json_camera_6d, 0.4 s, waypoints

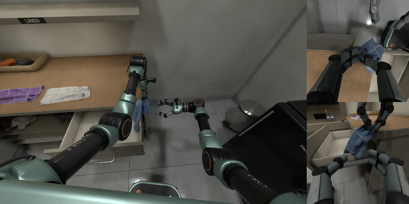R 37 43 742, -96 6 27, 13 -76 64, 50, tips 0 -34 145, 12 33 146, -12 33 147. L -57 -39 749, 7 64 77, 9 76 -64, 0, tips 0 12 147, 12 -5 147, -12 -4 147. Base. Head 5 50. Camera 1370, 0 -64 -77
{"right": {"position": [0.037, 0.043, 0.742], "rotation": [-0.242, -0.646, -0.724, 0.128, -0.761, 0.636], "gripper": 0.050, "thumb": [0.000, -0.034, 0.145], "index": [0.012, 0.033, 0.146], "middle": [-0.012, 0.033, 0.147]}, "left": {"position": [-0.057, -0.039, 0.749], "rotation": [0.994, -0.109, 0.006, 0.088, 0.763, -0.641], "gripper": 0.000, "thumb": [0.000, 0.012, 0.147], "index": [0.012, -0.005, 0.147], "middle": [-0.012, -0.004, 0.147]}, "base": [0.000, 0.000, 0.000], "head": [0.088, 0.872]}

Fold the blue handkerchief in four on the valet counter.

{"right": {"position": [0.037, 0.043, 0.742], "rotation": [-0.242, -0.646, -0.724, 0.128, -0.761, 0.636], "gripper": 0.050, "thumb": [0.000, -0.034, 0.145], "index": [0.012, 0.033, 0.146], "middle": [-0.012, 0.033, 0.147]}, "left": {"position": [-0.057, -0.039, 0.749], "rotation": [0.994, -0.110, 0.005, 0.088, 0.764, -0.640], "gripper": 0.001, "thumb": [0.000, -0.017, 0.130], "index": [0.012, 0.018, 0.135], "middle": [-0.012, 0.017, 0.135]}, "base": [0.000, 0.000, 0.000], "head": [0.088, 0.872]}
